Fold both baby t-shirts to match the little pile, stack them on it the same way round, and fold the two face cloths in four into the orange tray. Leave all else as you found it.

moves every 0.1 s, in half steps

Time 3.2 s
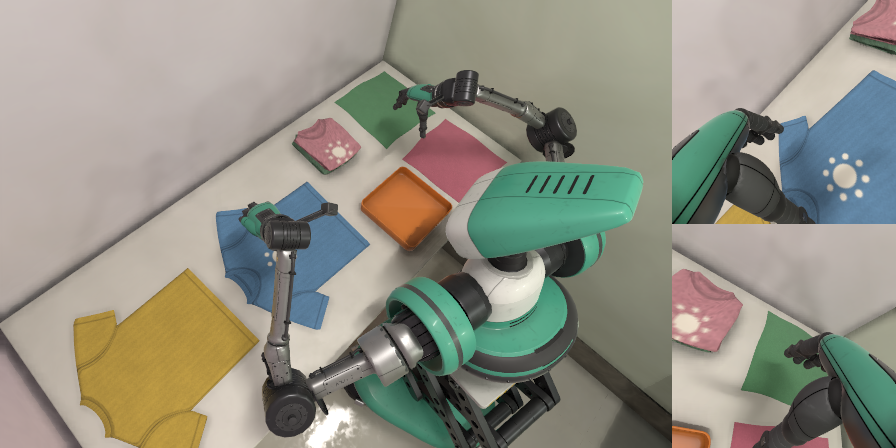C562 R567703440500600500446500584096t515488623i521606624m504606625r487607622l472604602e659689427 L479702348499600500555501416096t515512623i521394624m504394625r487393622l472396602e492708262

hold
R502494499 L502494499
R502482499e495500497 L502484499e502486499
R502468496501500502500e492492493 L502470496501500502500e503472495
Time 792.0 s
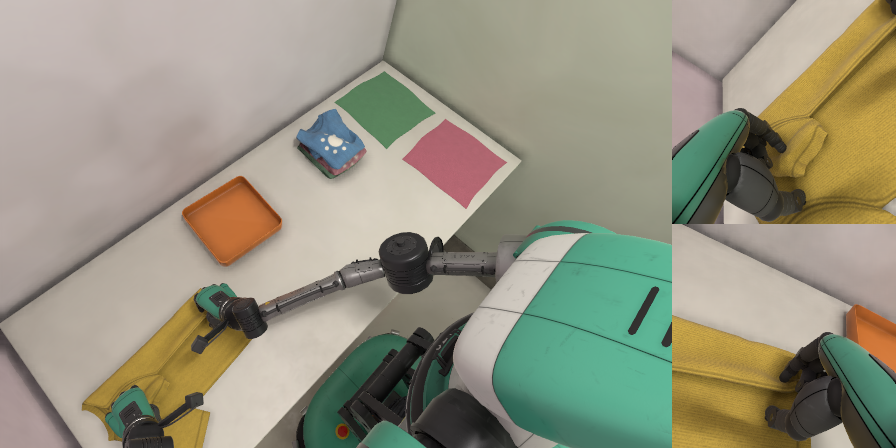C562 R441743309476596488435493576018t515524625i515570625m506543574r490540566l479539559e547677323 L416743262493600498571504430030t515484625i515422626m507457574r490460566l479461559e472650183

hold
Lt501501500
hold
Rt499492500i500507500 Lt501507499i500495500
Rt499484500i500514500 Lt501515499i501487500
R500504500t500477499i501520499 Lt501523498i501480499
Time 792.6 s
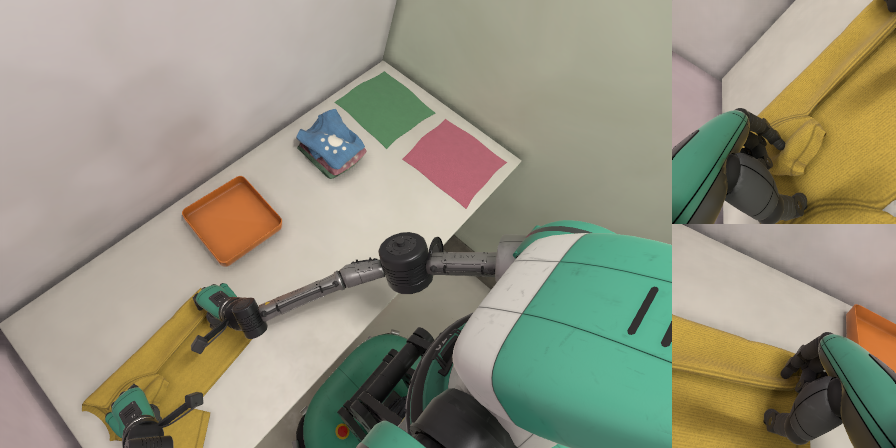C562 R440743309476596488435493576029t515518624i515579625m506543574r490540566l479539559e547677323 L416743262493600498571504430040t515491624i515415625m507457574r490460566l479461559e472651183

Rt499478499i501518499 L500502500t501525498i501477498
Rt499482499i501508500 Lt501521498i501482498
Rt498489499i500498501 L499502499t500513497
Rt499504501i500491501 Lt500505499i500501501
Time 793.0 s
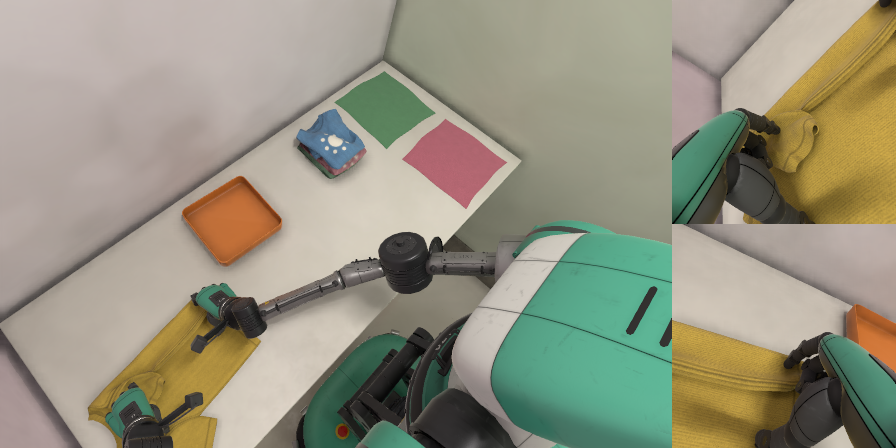C562 R440743309476596488435494576053t516499624i516589625m506543574r490540566l479539559e547677323 L416743261493600497571503430075t516515622i516393623m507457574r490460566l479461559e472651183

R501502499t499519501i500482500m500500498r500500498l500501498 L500502500t499491503i499511503
Rt501532498i502474497m500500497r500500497l501500497 Lt499478505i499521504m500500498r500499498l500499499
Rt501534496i502473495m500500497 L500502500t500466504i500530503m500500497r500500497l501500497
R499506501t501522496i502483496m500500497r500500497l501500497 Lt501465502i501531501m500500497
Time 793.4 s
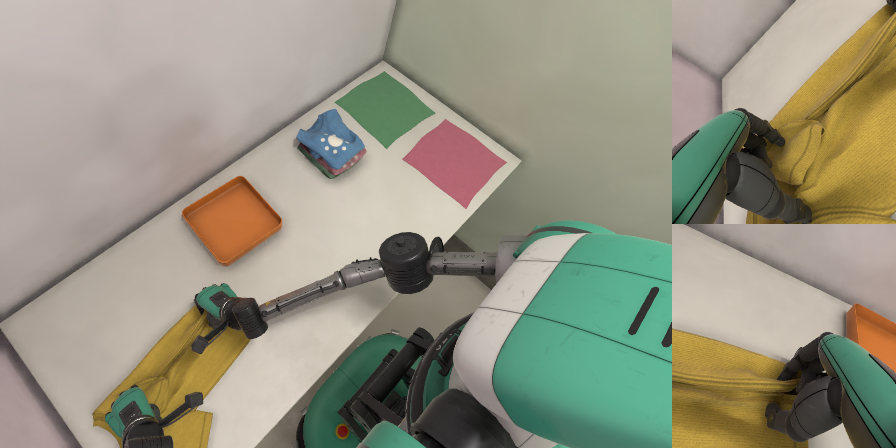C562 R441743309476596488435494576007t516530622i517560622m506543571r490540563l479539557e548677323 L416742262493600498572504430042t514494626i515417628m507457572r490460564l479461557e472650183

Rt500509499i500494499m500500497r500500497 Lt501476500i501520500m500500497r500500497l501499497
Rt499497501i499504502m500500497l500500498 L500508497t502488498i501510498m500500497r500500497l501499498
R499502499t499493502i498507503m500500497r500500497l500500498 L500506497t502472493i502526493m500500497l500500498
Rt499495502i498505502r500501498l500501499 L501504499t501479495i501520495m500500497r500500497l500500498
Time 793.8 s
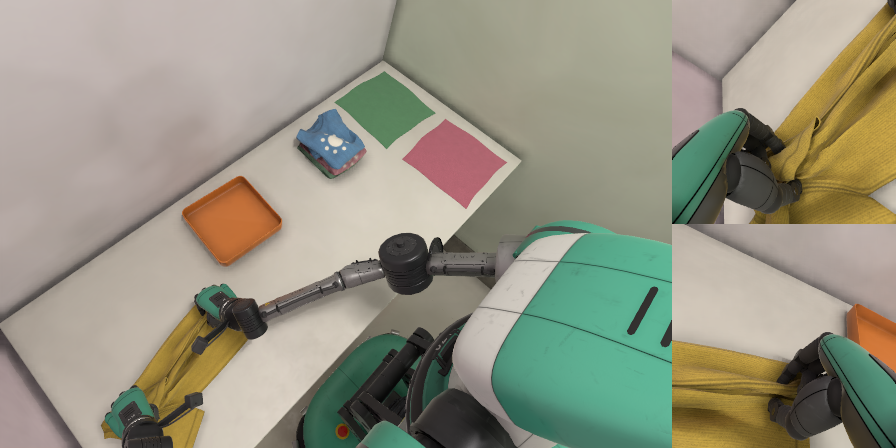C562 R440743309476596488435493576007t516531622i516561624m506543567r490540560l479539554e547677323 L416743261493600498571504430003t515467623i516441624m507457568r490460561l479460555e472650183

R500504500i499502501m500501499 Lt501488497i501511497m500500497l500500498
Rm500500501r499501500 Lt500499500i500500499m500500497r500499497l500499498
Rm500500502r499501502l500500501 Lt501500500i500499500m500499498r500499499
Ri499501501m500500503l500500502 L499502499t500501501m500499500r499498500l500499501
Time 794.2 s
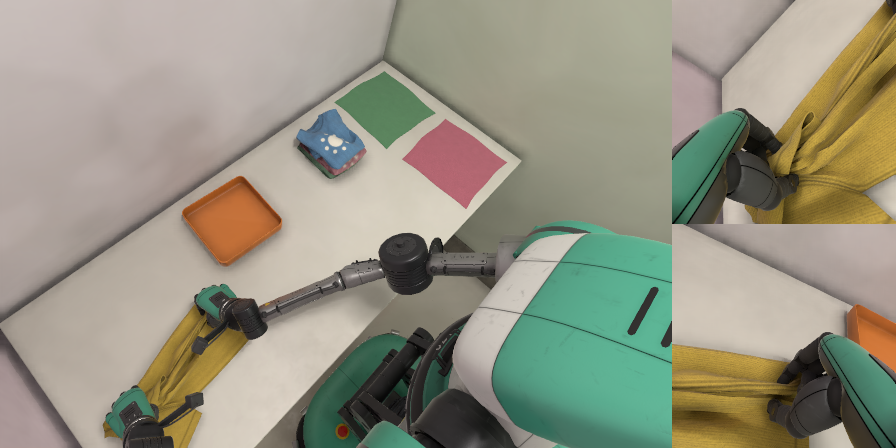C562 R440743309476596488435493576007t516531623i516562624m506543568r490541560l479540554e547677323 L416743261493600498571504430001t516465623i516441624m507456565r490459558l479459552e472650183

Rt499498501i499502501m500500503r500500503l500499503 Lt500501500i500499501m500500502r499499502l500500502
Rt499497501 L497504500m500500504r500500503l500501503
Rt499498501m500500502r500499502 Lt500501500m500500504r500501503
Rm500500502l500500501 L500502500i499499500m500500504r500501503l501501502
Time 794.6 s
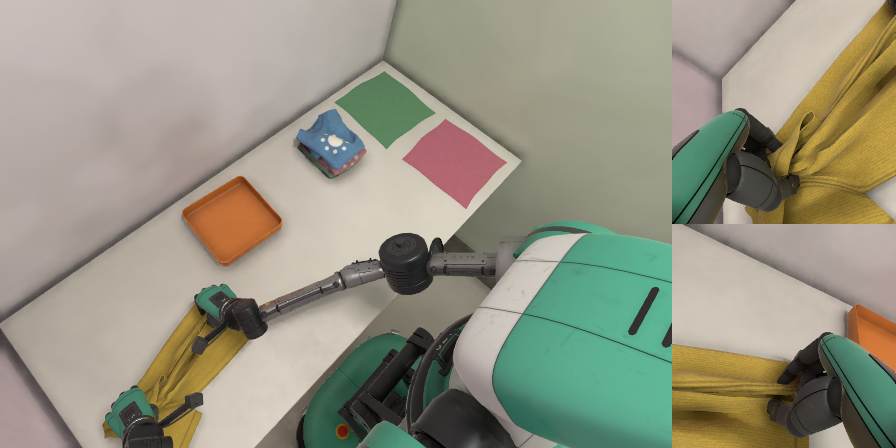C562 R440743309476596488435493575007t516531624i516562625m507543571r490540563l478539557e547677323 L416743261493600498571504430003t515467624i516442624m507456569r490459561l478460555e472650183

R500504500r500500501 Li499498501l501500502
Rr500500501l501500501 Lm499500502r500500502
Rm500500501 Ll500500502
Ri500501500r500500501 L497504500m500500502r500500501
Rl500500501 Lr500500501
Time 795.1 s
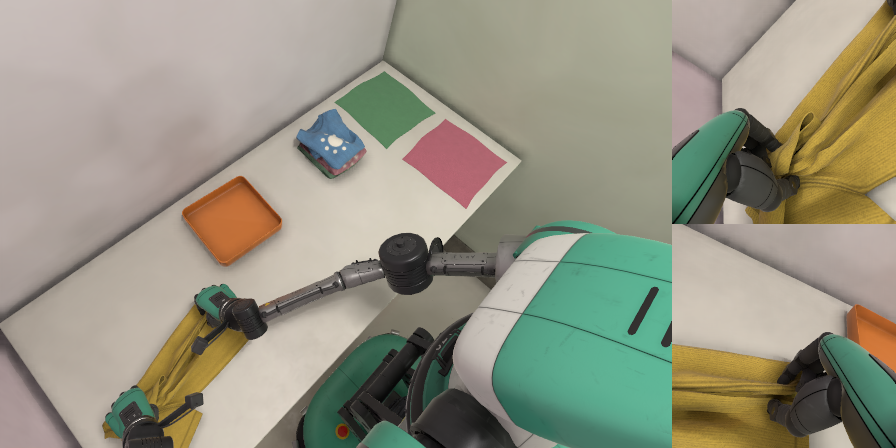C562 R441743309476596488435493576007t516531624i516563625m507543572r490540564l479539558e547677323 L416743261493600498571504430004t515467624i516441625m506456572r490459564l479461558e472650183

hold
L500502500
hold
Rm500500501
Lr500500501
L500504500
hold
hold
hold
hold
hold
L499502499
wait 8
R501500501 L500498500
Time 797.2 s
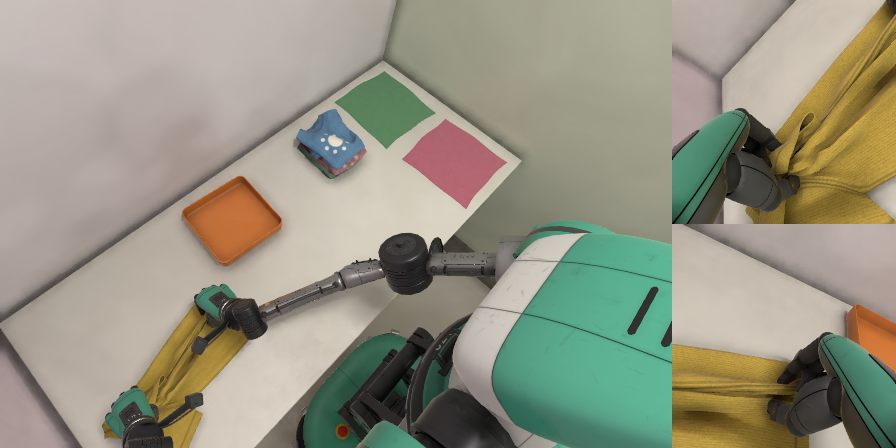C562 R440743309476596488435493576007t516531624i516563625m507543573r490540565l479539559e547677323 L416743261493600498571504430004t515467624i516441625m507456573r490459565l479461558e472650183

R501494501t499494501i499504501r500500501 L500492500t500505501i500494501l500500501
R500486503t499489501i499510501l500500501 L499486501t499513501i499486501m500500501
R500480503t500487500i500513501m500500501 L499480501t500518500i500481500r500500501
R503474503i500511500 L500474500t500515500
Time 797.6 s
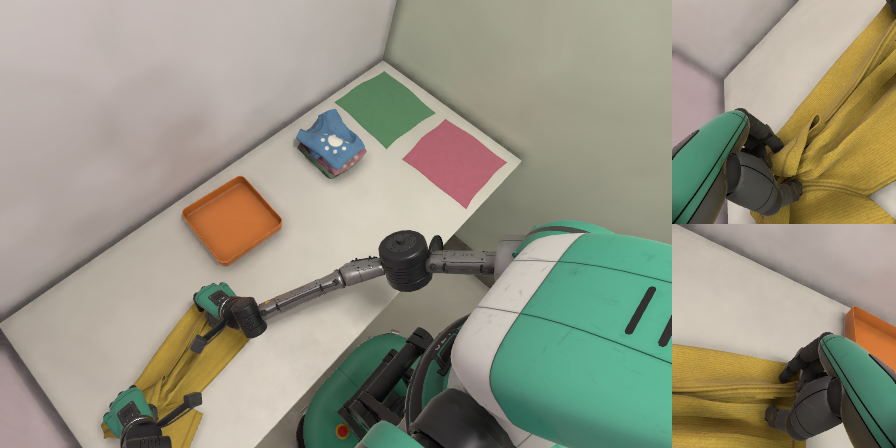C562 R441741309476596488435493576021t515521625i515572626m507543574r490540566l478539559e548677325 L416740261493600498572503430021t515478625i515428626m507456574r490459566l478461559e473649182

R506472503 L500472500i500491499
R506470506 L500472500
R507474507e503486525 L501474501
R507476507e502484527 L501476501
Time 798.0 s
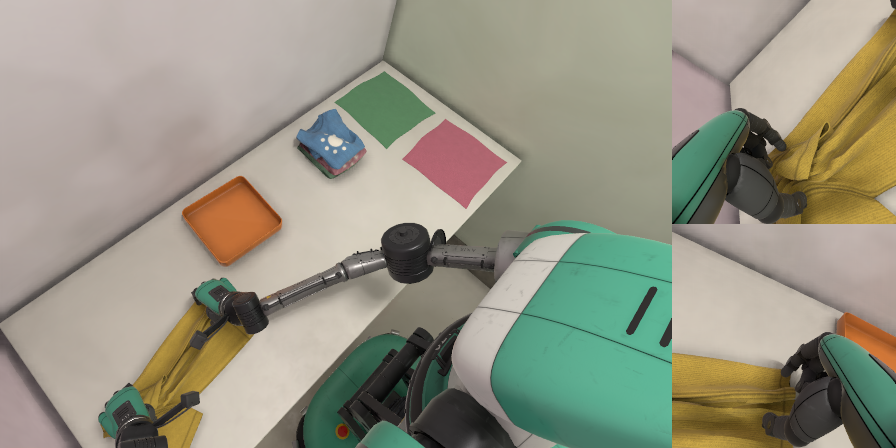C562 R442735310476596488435493576029t515516624i515578625m507543574r490540566l478539560e549675329 L416735261493600498571503430034t515487625i515419625m507456574r490459566l478461559e473646181

R509480508e503486525 L500478500
R510482507499498501500e506494525 L501480501
R511482506 L503480503501500499500
R514484505 L506482503500500497500
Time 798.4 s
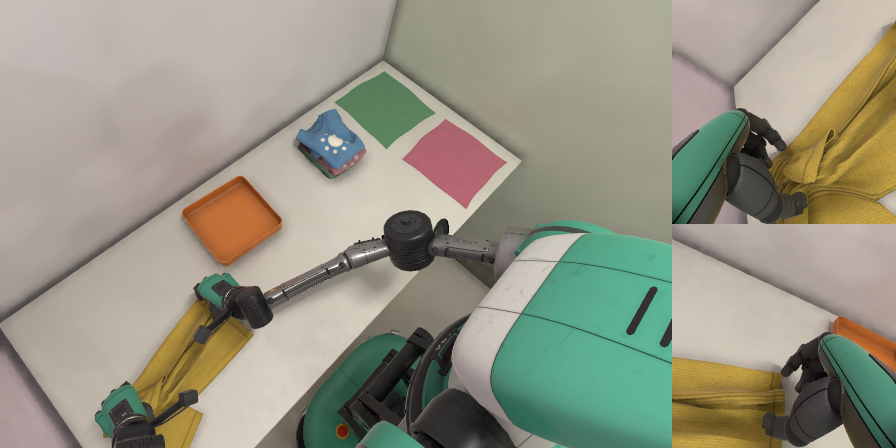C562 R444731312475596488434493575029t515516624i515578625m507543574r490540566l478539560e550674334 L416731262493600498571503430034t515487625i515419625m507456574r490459566l478461559e474644180

R514484505500498500500 L504482501500500497500
R517484505499496501500 L506482503
R518486504 L509482506501500499500
R521486504499498501500 L510484507500500497500
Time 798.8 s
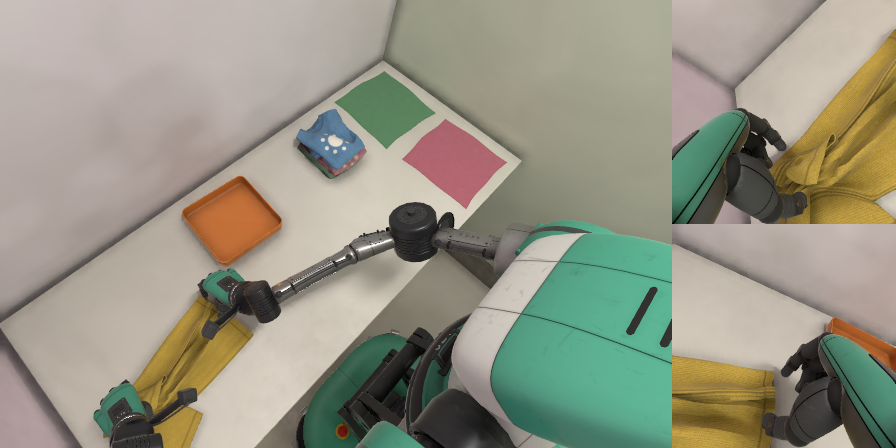C562 R447728313475596487433493574029t515516624i515578625m507543574r490540566l478539560e553674339 L418727262495600498572503430034t515487625i515419625m507456574r490459566l478461559e474642179

R521486504499496501500 L510484507500500497500
R523486505 L510484507
R525488503 L513484507501500499500
R527488501499498499500 L514486508500500497500
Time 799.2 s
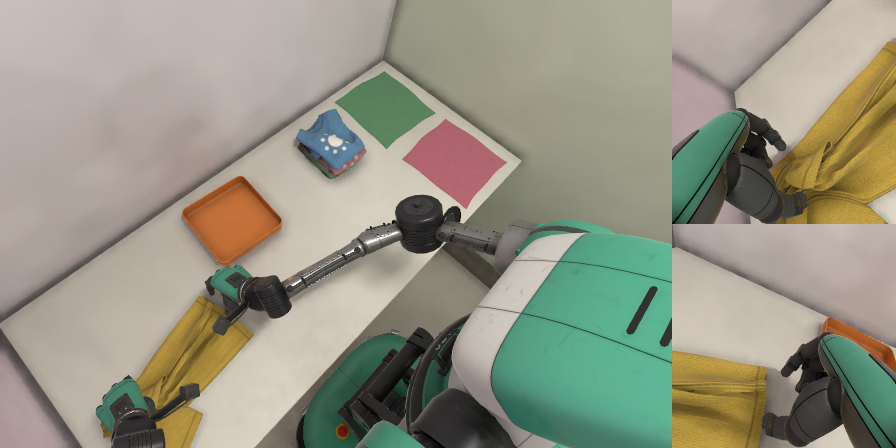C562 R452725314474596486432492573029t515516624i515578625m507543574r490540566l478539560e557674344 L420724264496600499572502430034t515487625i515419625m507456574r490459566l478461559e475641179

R528490503499496499500 L516488510500500497500
R530492504499496501500 L517488511
R531492502e524498527 L516488510501500499500
R533494504499498501500 L518490510501500496500
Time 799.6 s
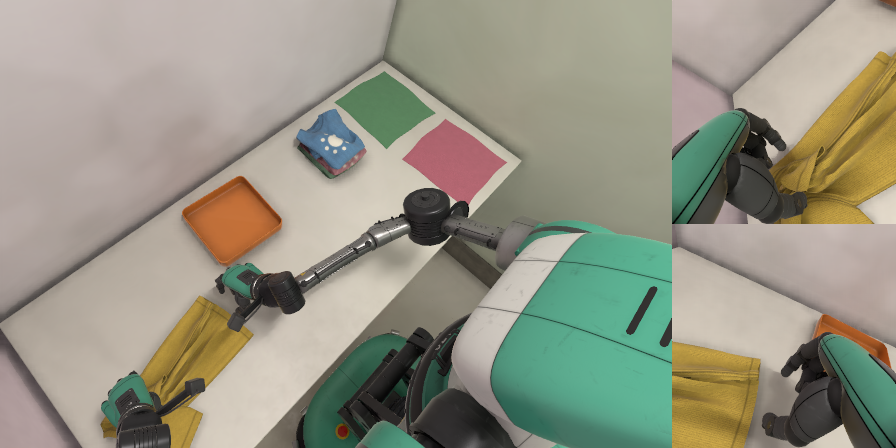C562 R458724315474595484431493572029t515516624i515578625m507543574r490540566l478539560e561675350 L423722266497600499572501430034t515487625i515419625m507456574r490459566l478461559e475641178

R533494504 L518492510
R534496502500498500500 L517494511
R530496501500496500500 L517494511501500499500
R524498501 L514496508
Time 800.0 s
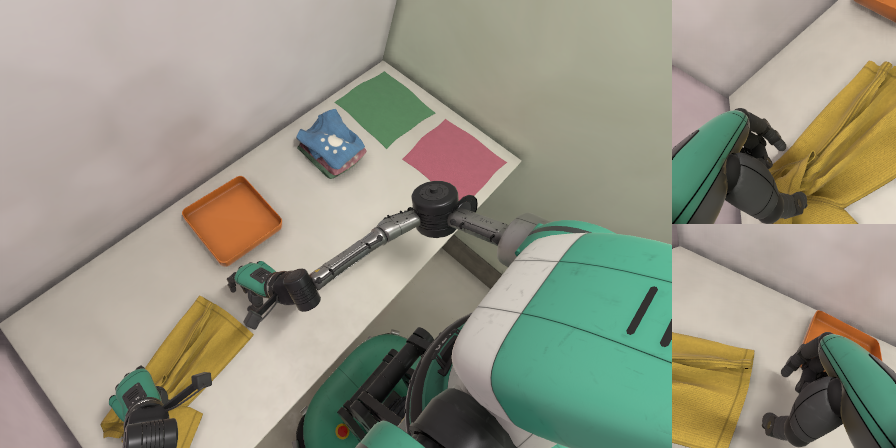C562 R464722315473595484429492570029t515516624i515578625m507543574r490540566l478539560e567675354 L427720268499600500572500430034t515487625i515419625m507456574r490459566l478461559e475641178

R518500501 L510496504
R511500500 L506498503
hold
R500500500499500501500
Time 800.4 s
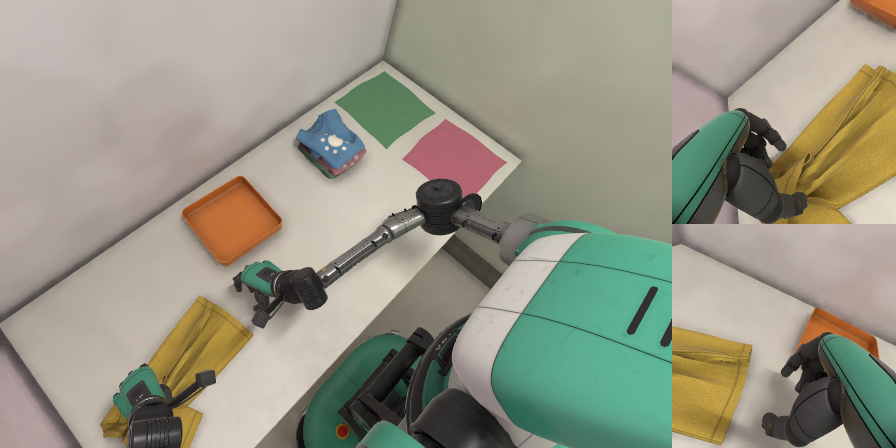C562 R467723316474595484429492570029t515516624i515578625m507543574r490540566l478539560e569676355 L428720269499600500572500430034t515487625i515419625m507456574r490459566l478461559e475640178

hold
R500498500
hold
hold
L497504503499496499500t500493500i500506500
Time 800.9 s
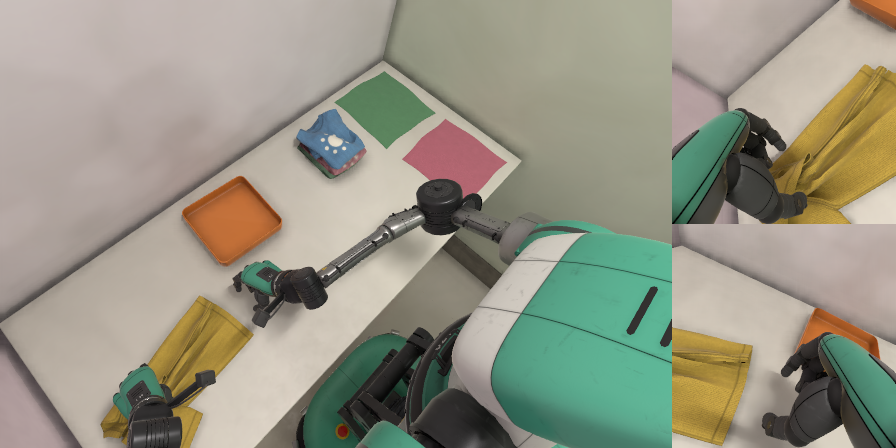C562 R467722316473595483429492570029t515516624i515578625m507543574r490540566l478539560e569676355 L428720269499600500572500430034t515487625i515419625m507456574r490459566l478461559e475640178

L492510506499490499500t500488500i500511500
L487516507500486500500t500496499i500502500
L485520507500482500500t501487497i501511498m500500499r500500498l501500499
L485526507500478500500t500498500i500503500m500500501r500501500l501500500
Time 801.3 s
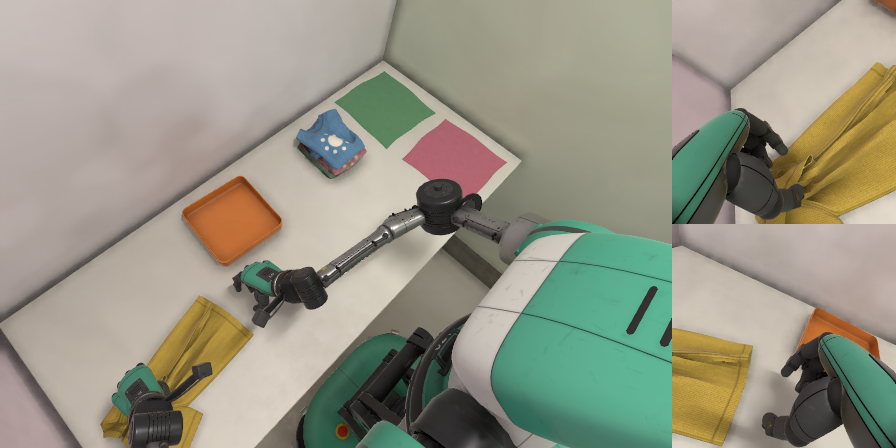C562 R467722316473595483429492570029t515516624i515578625m507543574r490540566l478539560e569676355 L426723270500600500578500437021t515478624i515427625m507456574r490459566l479461559e473644181

L487528507500476500500
L489530506500476500500r500500501
L490532504500478500500t500489498i501511498m500500498r500499498l500500499
L493532501499482501500t500498500i500501500m499500500r500499500l500500501
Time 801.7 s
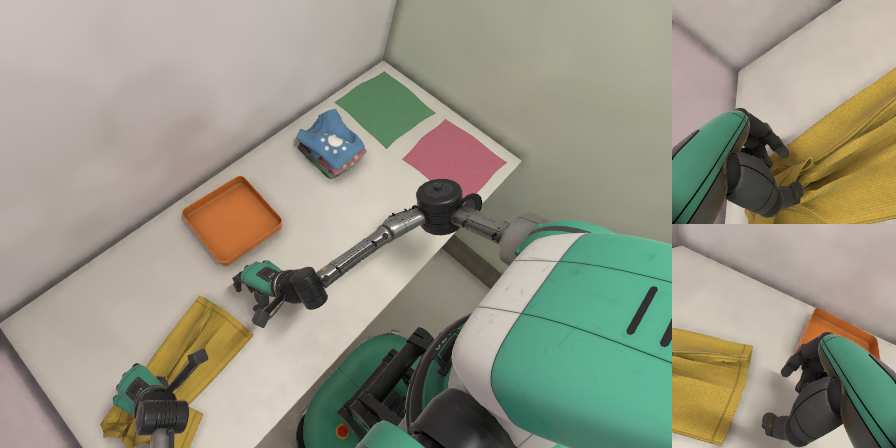C562 R467722316473595483429492570029t515516624i515578625m507543574r490540566l478539560e569676355 L423729272501600500587499451015t515475624i515432625m507456574r490460566l479461559e471650184

L496532501499484501500t500493499i500505499m500500499l500501500
L499530501500488500500t500505501i499495501m500500501r500500501l500500501
L499528501500490500500
L499522499500492500500
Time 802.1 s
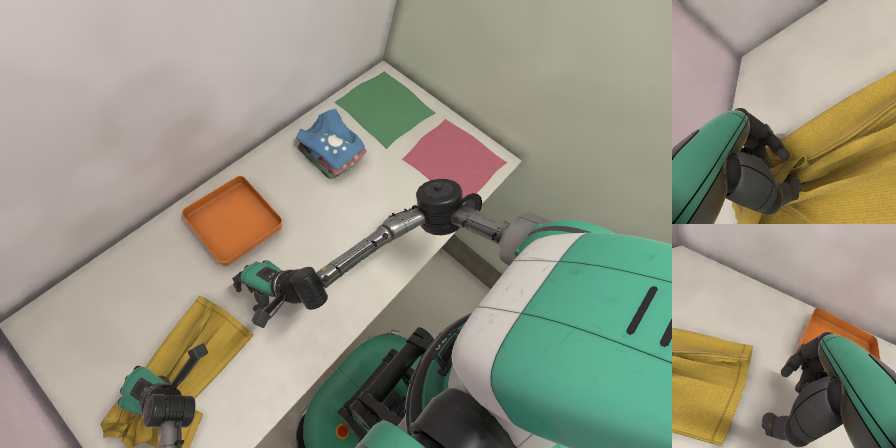C562 R467722316473595483429492570029t515516624i515578625m507543574r490540566l478539560e569676355 L422735272501600500591499459013t515473624i515433625m507456574r490459566l479461560e471654187

L499518499500494500500
L500510500
hold
hold
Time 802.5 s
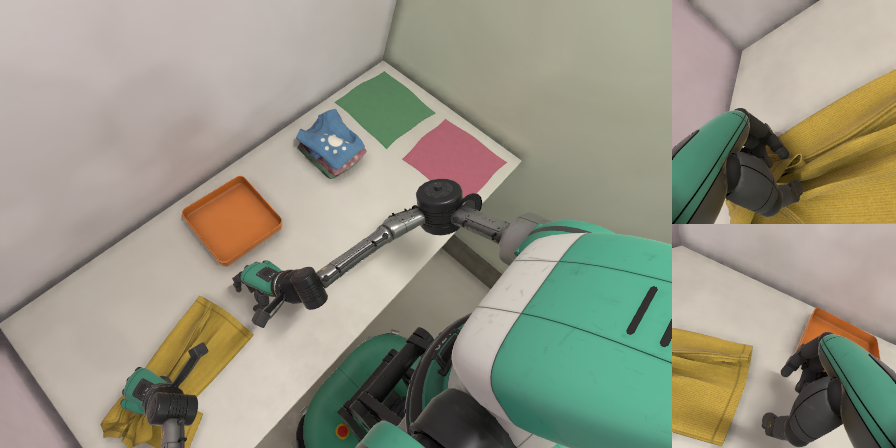C562 R467722316473595483429492570029t515516624i515578625m507543574r490540566l478539560e569676355 L422738272501600500592499462015t515475624i515432625m507456574r490459566l479461560e470655188

hold
L497498500497500497500
L496498501496500493500
L496498501496500490500
L497498503496500490500
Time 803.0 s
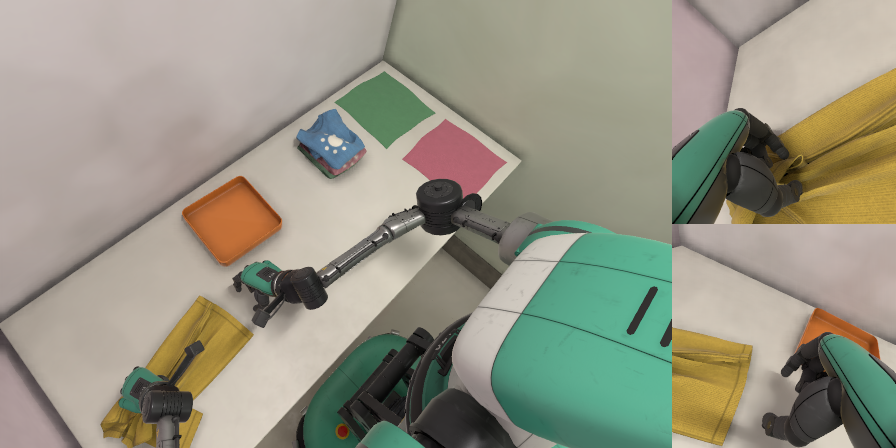C562 R467722316473595483429492570029t515516624i515578625m507543574r490540566l478539560e569676355 L422738272505600498592494462015t515475624i515432625m507456574r490459566l479461560e470656189

L497498503494500489500
L496498501494500489500
L496498501496500490500
L496498501496500490500
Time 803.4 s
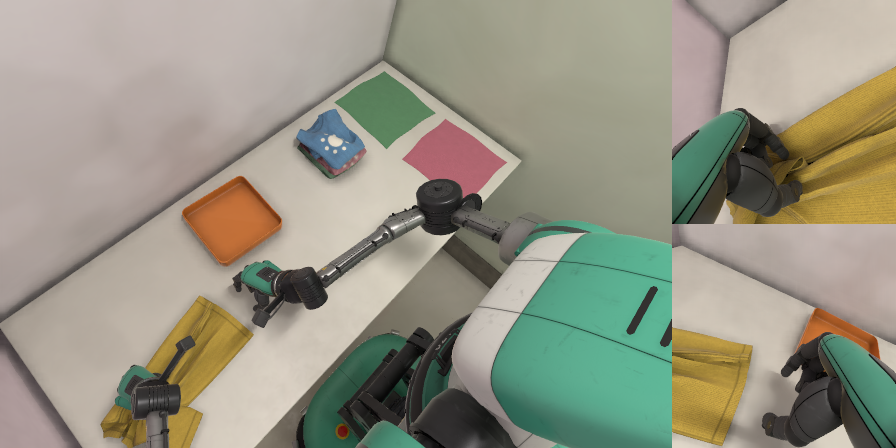C562 R467722316473595483429492570029t515516624i515578625m507543574r490540566l478539560e569676355 L421738272513599494592486462016t515475624i515432625m507456574r490459566l479461560e469657191

hold
hold
hold
Lt500497500i500502500
Lt500494500i500504500
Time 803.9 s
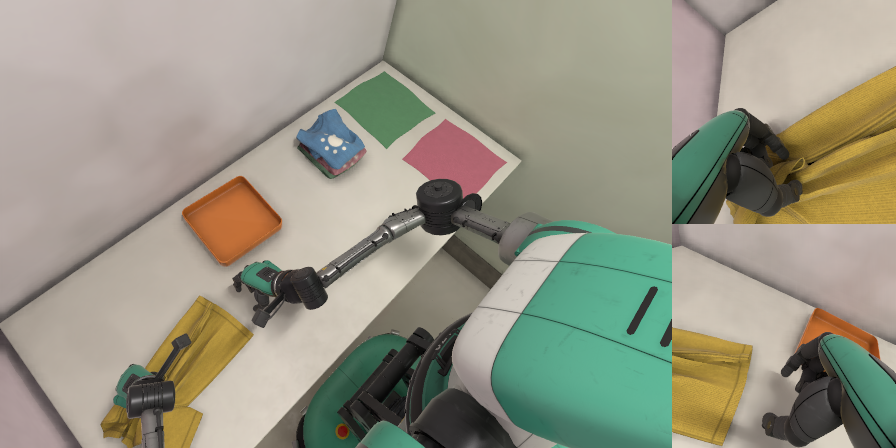C562 R467722316473595483429492570029t515516624i515578625m507543574r490540566l478539560e569676355 L421737272515599493591483462014t515473624i515432625m507456574r490459566l479461560e469657192

Li500504500
Lt500495500i500504500
Lt500496500i500504500
Lt499496500i500504500
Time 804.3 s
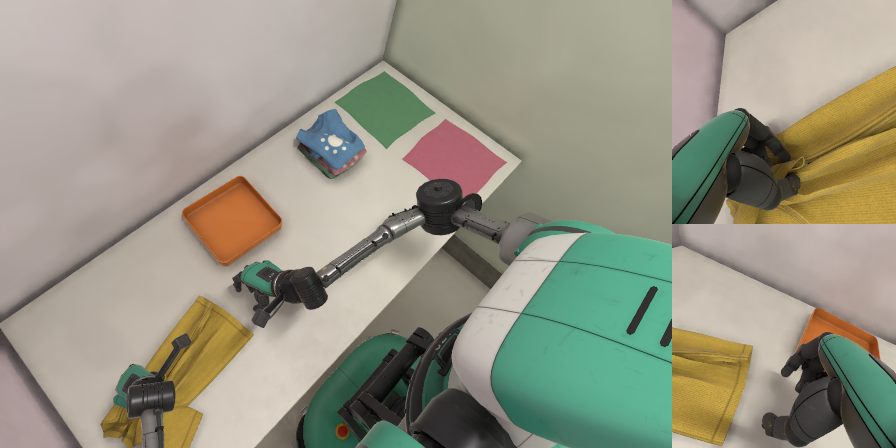C562 R467722316473595483429492570029t515516624i515578625m507543574r490540566l478539560e569676355 L421738272515599493591483462005t515467624i515437625m507456574r490459566l479461560e469657192

Lt500496500i501505500
Lt500496500i501505500
Lt500496500i500505500
Lt500496500i500505500
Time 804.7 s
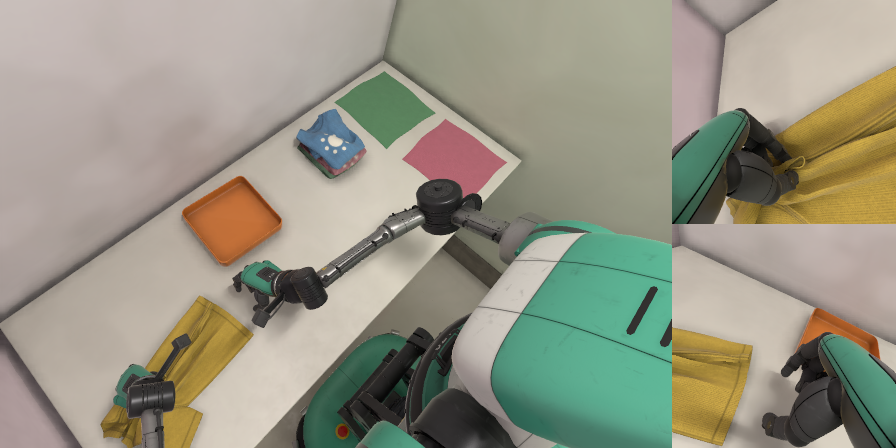C562 R467722316473595483429492570029t515516624i515578625m507543574r490540566l478539560e569676355 L421737272515599493591483462000t515463624i516443626m507456574r490459566l479461560e469657192

Lt500495500i500505500
Lt500495500i501505500
Lt500495500i501506499
Lt500493499i501507498
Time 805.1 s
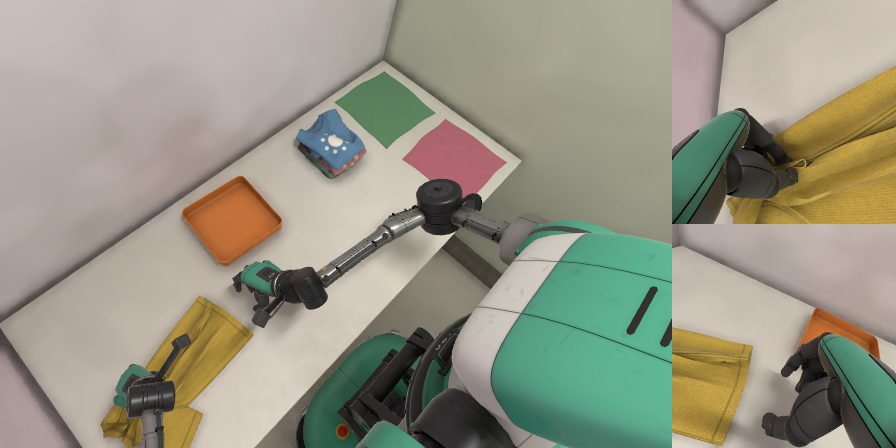C562 R467722316473595483429492570029t515516624i515578625m507543574r490540566l478539560e569676355 L421737272515599493591483462000t515461626i516445626m507456574r490459566l479461560e469657192

Li501507498
Lt500491497i501509497
Lt502480492i504521492m500500497r500500498l500500498
Lt503469485i506532484r500500497
Lt504466483i507534482m500500497l501500497
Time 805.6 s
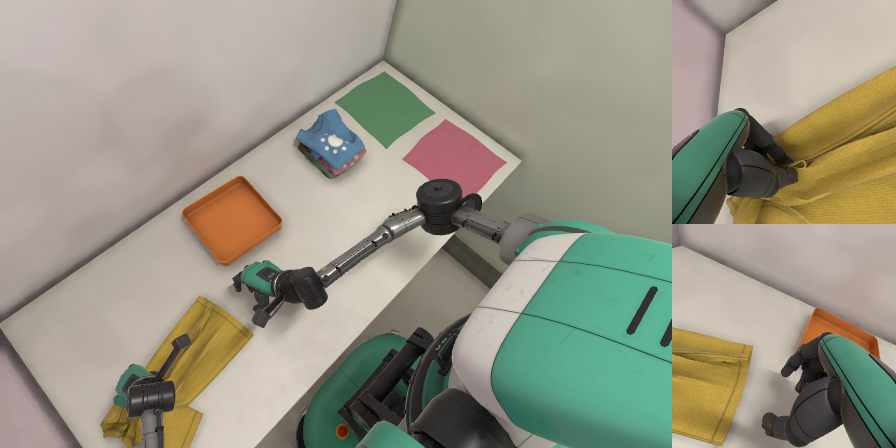C562 R467722316473595483429492570029t515516624i515578625m507543574r490540566l478539560e569676355 L421737272515599493591483462000t515460625i516446626m507456572r490459564l479461558e469657192

Lm500500497r500500497
Lm500500497r500500497l501499498
Lm500500497l500500498
Lm500500497r500500497l500500498
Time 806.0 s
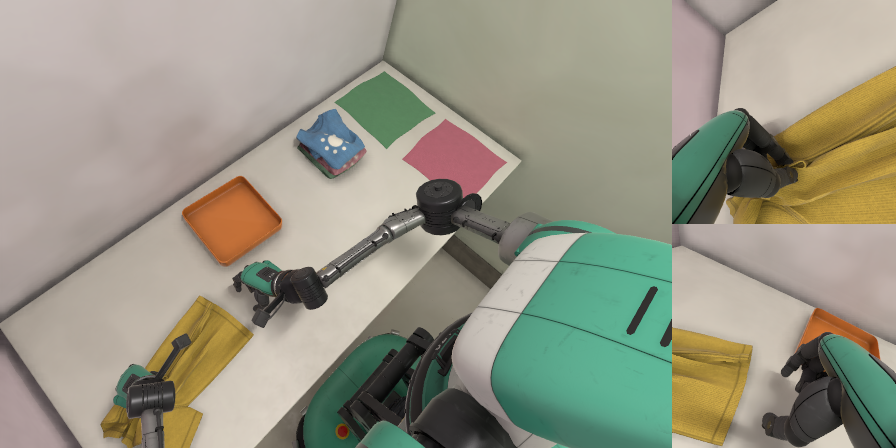C562 R467722316473595483429492570029t515516624i515578625m507543574r490540566l478539560e569676355 L421737272515599493591483462000t515460625i516446626m507456568r490459561l479460555e469657192

Lm500500497l500500498
Lm500500497r500499497l500499498
Lm500500497r500499497l500499498
Ll500499498
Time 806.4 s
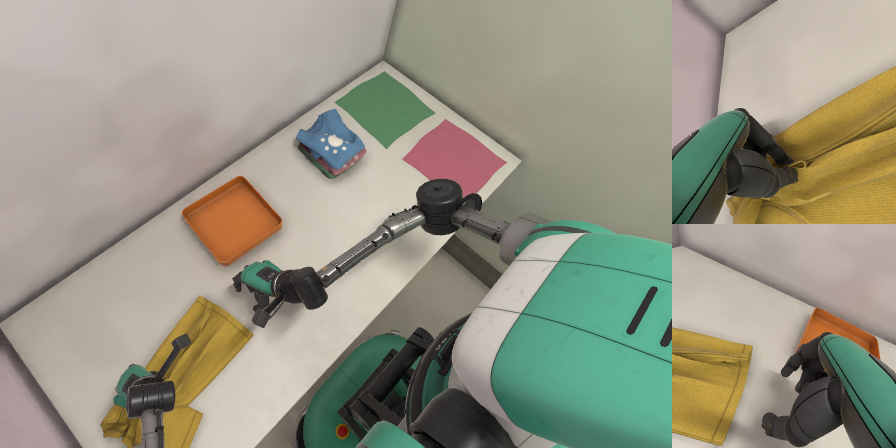C562 R467722316473595483429492570029t515516624i515578625m507543574r490540566l478539560e569676355 L421737272515599493591483462000t515460625i516446626m507456564r490459557l479459553e469657192

Lm500499498r499499498l500499498
hold
Lr499499499
Lr500499499
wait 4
L499496501
L497492503
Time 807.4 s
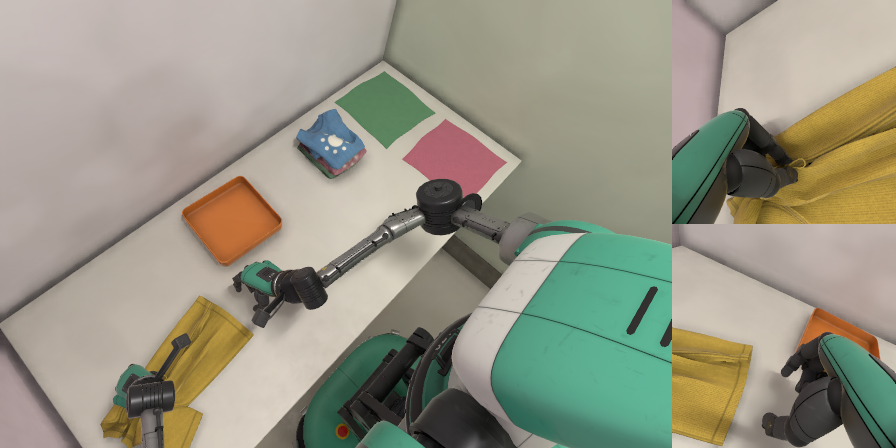C562 R467722316473595483429492570029t515516624i515578625m507543574r490540566l478539560e569676355 L421737272515599493591483462000t515460625i516446626m507455563r490457556l478458551e469657192

L494488506
L496486507501502501500
L494484509
L493482507500504503500
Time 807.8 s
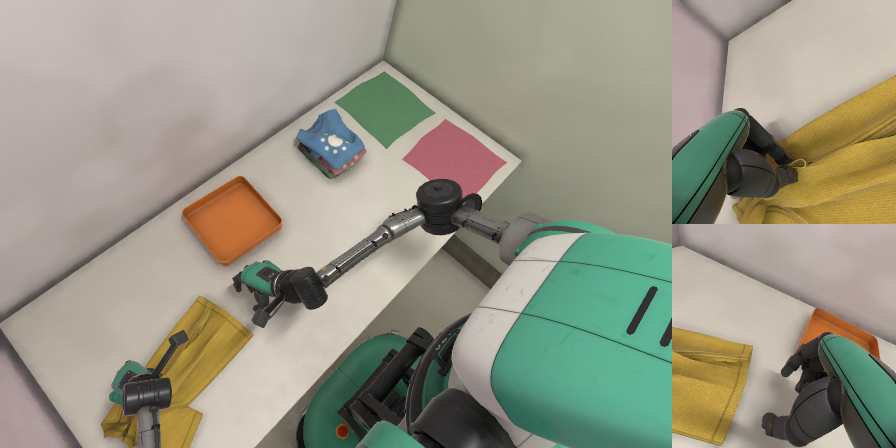C562 R467722316473595483429492570029t515516624i515578625m507543574r490540566l478539560e569676355 L419734274515599494591484461000t515460625i516446626m507455563r490457556l478458551e468657192

L493482507
L494484506501502501500
L494488506501502501500
L496490504501502501500
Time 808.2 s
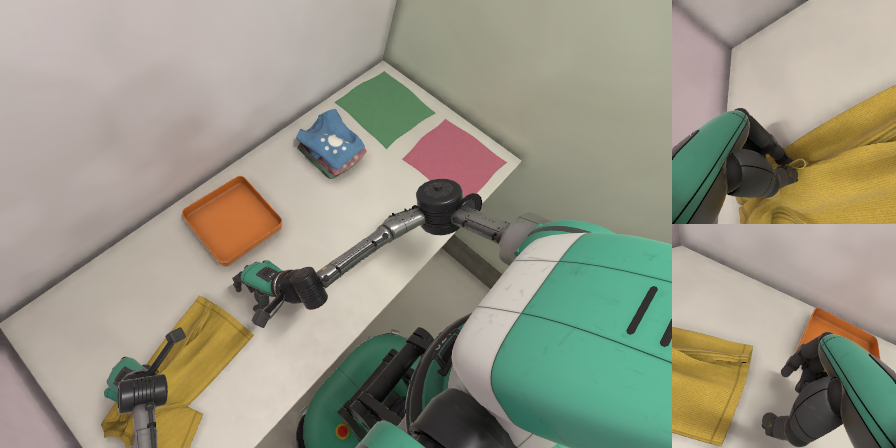C562 R467722316473595483429492570029t515516624i515578625m507543574r490540566l478539560e569676355 L418731275513599494590485460000t515460625i516446626m507455563r490457556l478458551e468657193

hold
hold
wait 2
L497500503
L493500504
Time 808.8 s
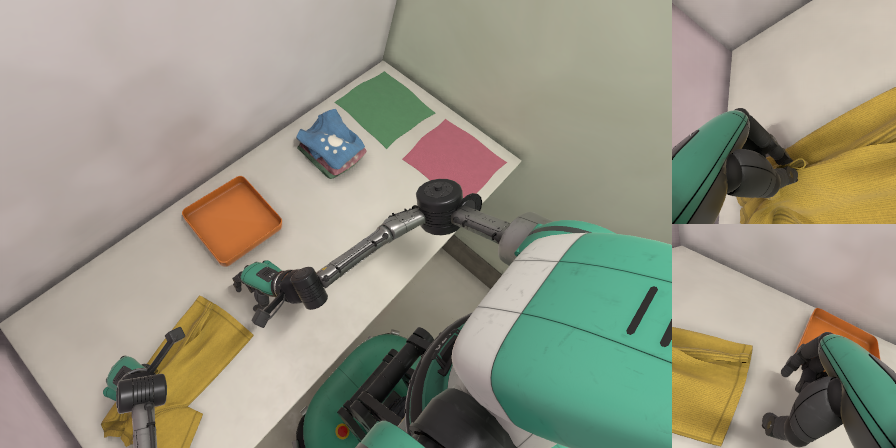C562 R467722316473595483429492570029t515516624i515578625m507543574r490540566l478539560e569676355 L418731275513599494590486459000t515460625i516446626m507455563r490457556l478458551e468657193

L490500507500502500500
L486502509501504501500
L486504511
L483504512500504500500
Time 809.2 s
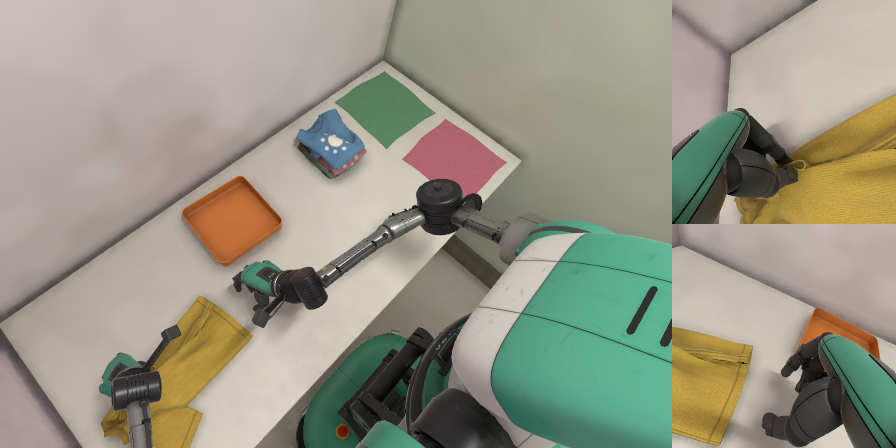C562 R467722316473595483429492570029t515516624i515578625m507543574r490540566l478539560e569676355 L415732277513599494590486458000t515460625i516446626m507455563r490457556l478458551e467658195

L485504513e493504518
L483506512500504503500
L486508511
L486510511500502500500
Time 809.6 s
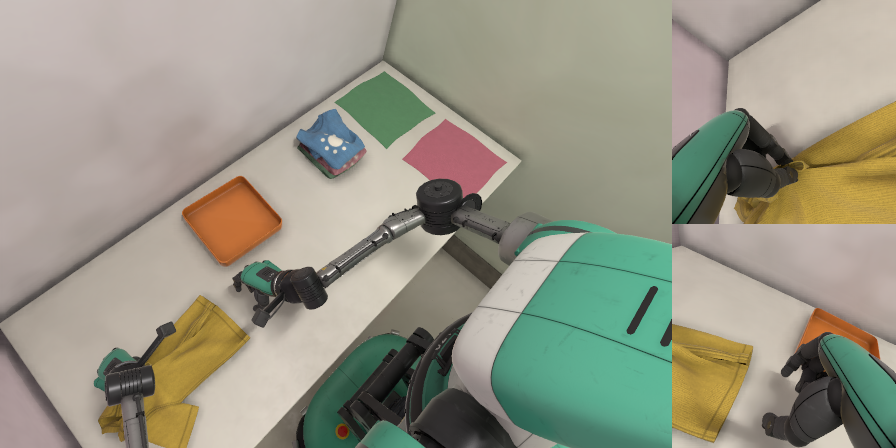C562 R467722316473595483429492570029t515516624i515578625m507543574r490540566l478539560e569676355 L412733279512599494589487456000t515460625i516446626m507455563r490457556l478458551e466659198

L486510511500502500500
L487512510500504500500
L489514509
L490512507
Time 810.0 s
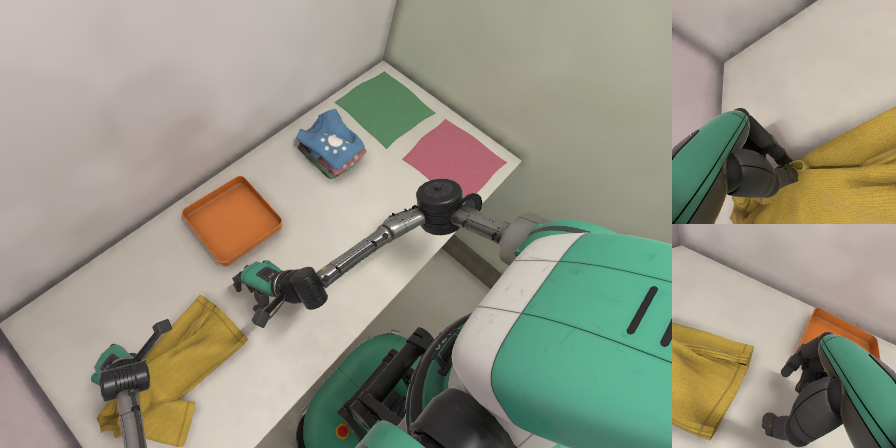C562 R467722316473595483429492570029t515516624i515578625m507543574r490540566l478539560e569676355 L409736281512599493588486454000t515460625i516446626m507455563r490457556l478458551e466662202

L492510506501502501500
L493508504
hold
hold
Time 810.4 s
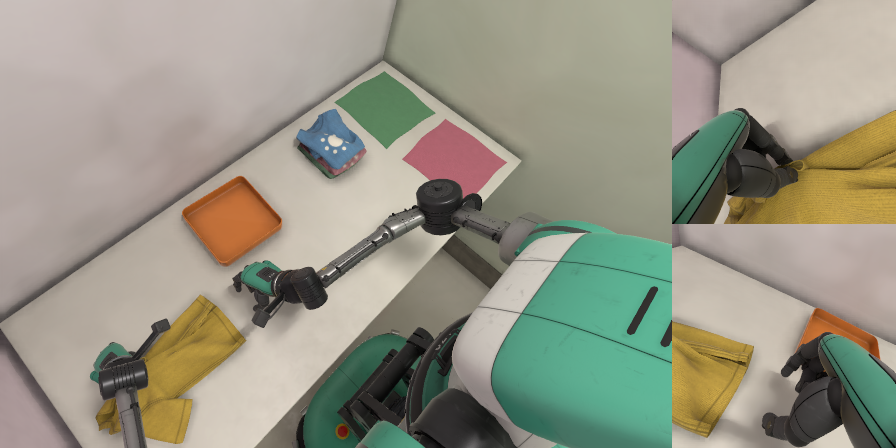C562 R467722316473595483429492570029t515516624i515578625m507543574r490540566l478539560e569676355 L407737282512599494587487453000t515460625i516446626m507455563r490457556l478458551e465663203

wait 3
Lt503470485i506529485m500500501r500500501
L500500500499500499500t501487494i502513494m500501505r500502503l501502502
Lt500507498i499489500m500500506r500502506l500501505
Lt500514499i499485499m500502508r500502509l500502505
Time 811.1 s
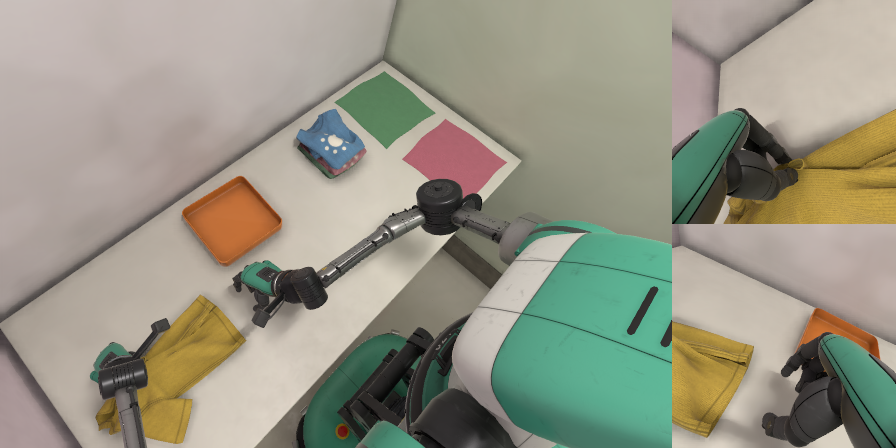C562 R467722316473595483429492570029t515516624i515578625m507543574r490540566l478539560e569676355 L407738282512599493587486453000t515461624i516445626m507456567r490459559l479460553e465663203

Lt500517499i499483499m500502505l500501504
Lt500512501i499490500m500501504l500500502
Lt500504500i500497500l501500502
Lr500500501
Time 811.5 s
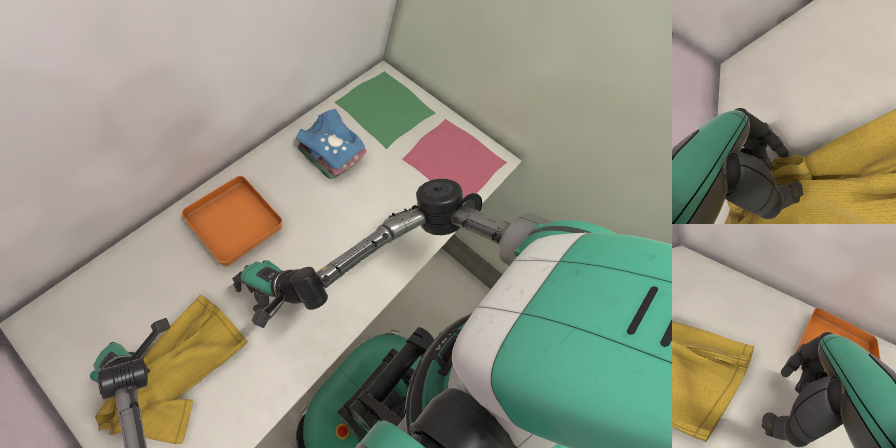C562 R467722316473595483429492570029t515516624i515578625m507543574r490540566l478539560e569676355 L407738282512599493587486453017t515476624i515430625m507457573r490460566l479461558e465663204

Lt500499500i500502500m499499502l500500502
Lt500498500i499500500l500500502
Lt500494499i500504499m500499500r500500499l500500501
Lt501490498i501508498m500500497r500500497l501500498
Lt500490498i501509498
Lm500500497r500500497
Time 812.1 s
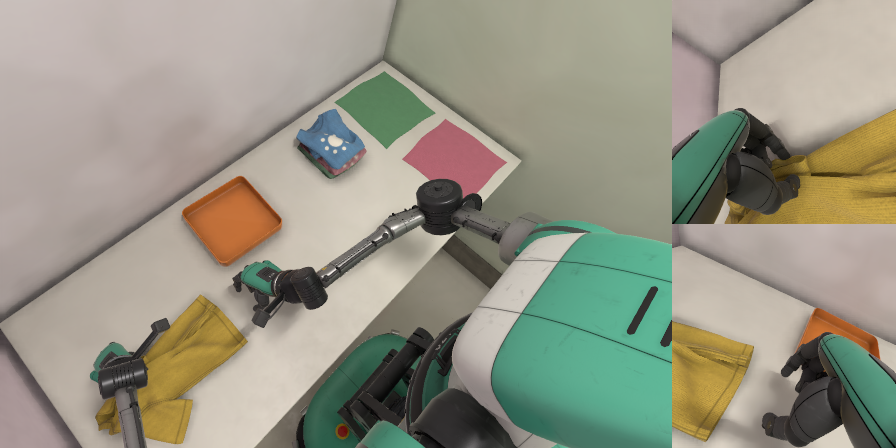C562 R467722316473595483429492570029t515516624i515578625m507543574r490540566l478539560e569676355 L407738282512599493587486453005t516467623i516437624m506457572r490460564l479461558e465663204

L500496500t500498500i500502500m500500497r500500497l501500498
L500492500t500502501i500499501m500500497l500500498
L500484500t500503501i500497501m500500497r500500497l500500498
L500480500m500499498r500499498l500499498
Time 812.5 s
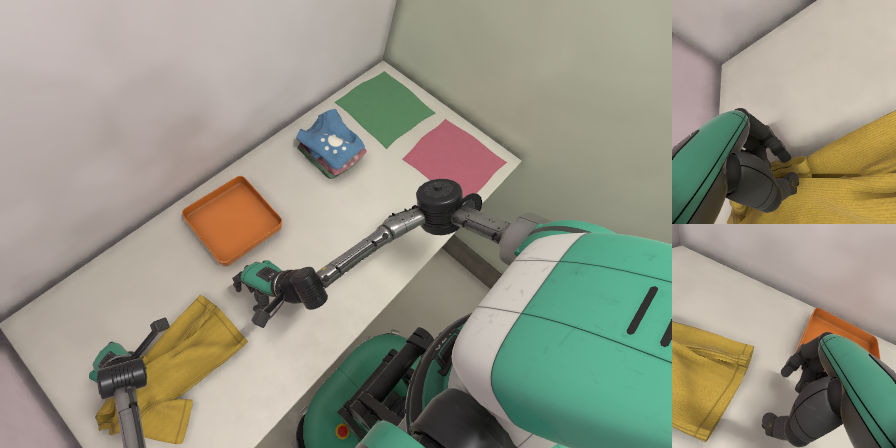C562 R467722316473595483429492570029t515516624i515578625m507543574r490540566l478539560e569676355 L407736282512599493587486453004t515466623i516438624m506457568r490460561l479460555e465662203

L500476500t500502501i499498501m500499500r500498500l500499500
L501472499501502501500t500508501i499495501m500500504r500500504l500501503
L503470500503506503500l500501503
L504470499503508506500
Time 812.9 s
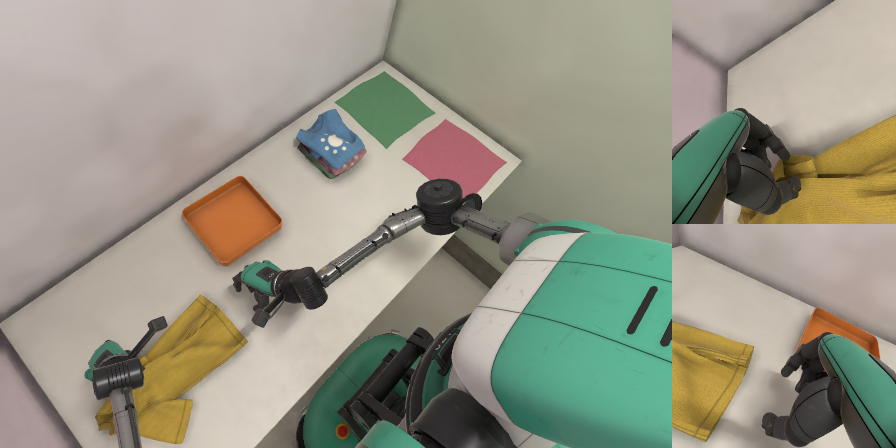C562 R467722316473595483429493570029t515516624i515578625m507543574r490540566l478539560e569676355 L408731282511599494587487452013t515472624i515433625m506456570r490460563l479461557e465660201

L507472501503510506500m500500502r500500502l500500502
L507476499503510506500m500500502r500500502
L508480500503510503500m500500502
L507484499501508501500m500500502l501500501
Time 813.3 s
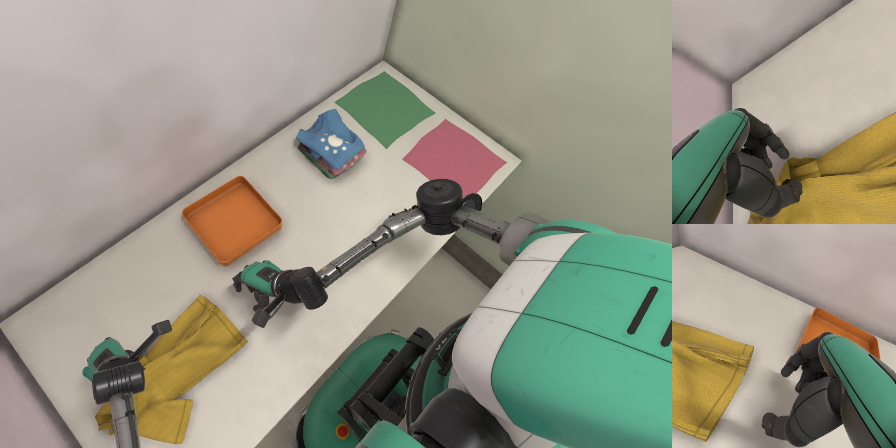C562 R467722316473595483429492570029t515516624i515578625m507543574r490540566l478539560e569676355 L409726282507600495583492445015t515475624i515432625m506457573r490460566l478461559e466658198

L504488499501504501500
hold
L500498500
hold
hold
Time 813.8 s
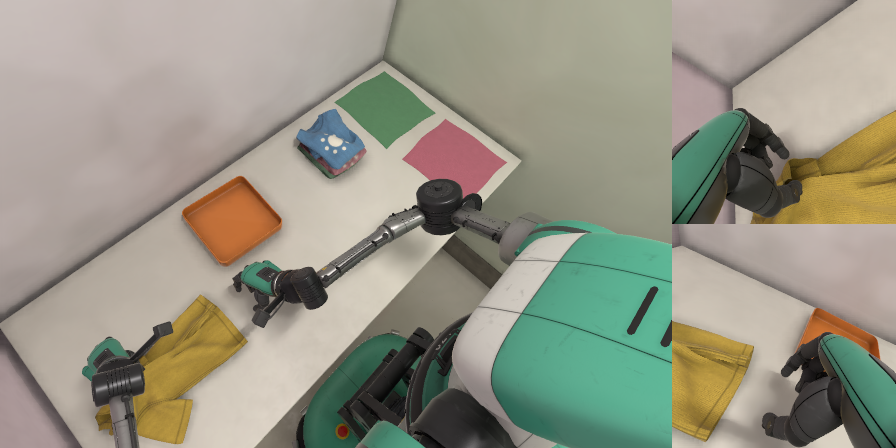C562 R467722316473595483429492570029t515516624i515578625m507543574r490540566l478539560e569676355 L409724282506600496582493444015t515475624i515432625m506457574r490460566l479461559e466657197

L496502501501502501500i500501500
L492504503500506503500t500495499i500506499r500500499l500500499
L487510504499508504500t500499500i500502500r500499500l500500501
L483512506500510506500t500497499i500503499l499500500
